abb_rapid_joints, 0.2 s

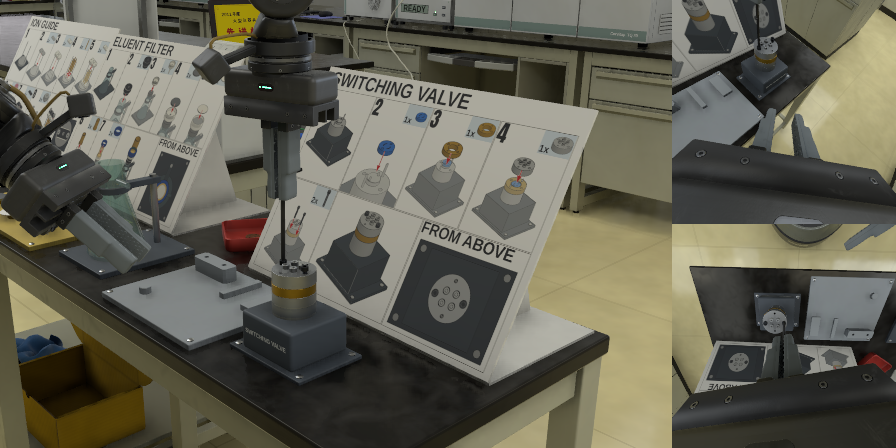R joints 93 -3 -111 61 -73 13 131, 594 -33 186, 0 0 -100, -42 91 0, 3. L joints 32 31 -68 122 -23 -57 -117, 444 21 124, 54 -54 -65, -70 -71 0, 24. Torso joints 835. Base. Camera 194 -764 423, 51 80 -32, 84 -54 0
T_ROB_R: MoveAbsJ [93.2,-3.3,-111.0,61.3,-72.8,12.7,131.4], vmax, fine, tool0;
T_ROB_R: g_MoveTo 3.3;
T_ROB_L: MoveAbsJ [31.5,30.9,-68.1,122.1,-23.2,-56.7,-117.4], vmax, fine, tool0;
T_ROB_L: g_MoveTo 23.8;
Set_torso [835.1];
Set_base [0.0,0.0,0.0];

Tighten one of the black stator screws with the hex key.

T_ROB_R: MoveAbsJ [95.1,-2.8,-113.2,63.3,-71.1,14.7,126.9], vmax, fine, tool0;
T_ROB_R: g_MoveTo 0.1;
T_ROB_L: MoveAbsJ [31.5,30.9,-68.1,122.1,-23.0,-56.7,-117.6], vmax, fine, tool0;
Set_base [0.1,0.0,0.0];
